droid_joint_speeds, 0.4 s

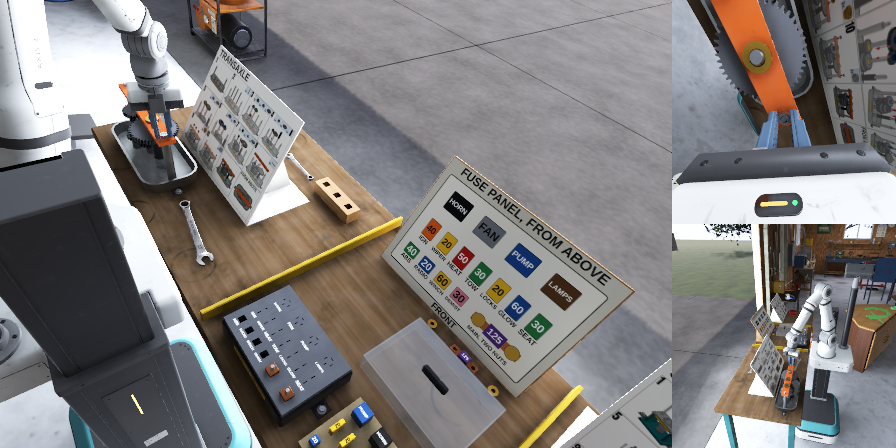R joints 45 11 135 0 35 149, 308 -251 167, 0 0 -100, -25 -97 0, 16. Torso joints 578. Base. Camera -583 -52 774, 52 -47 -71, -56 -82 13

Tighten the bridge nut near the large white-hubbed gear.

[-0.01, 0.00, 0.00, -0.02, -0.01, 0.56, 0.71, 0.000, 0.000, 0.000, 0.000]
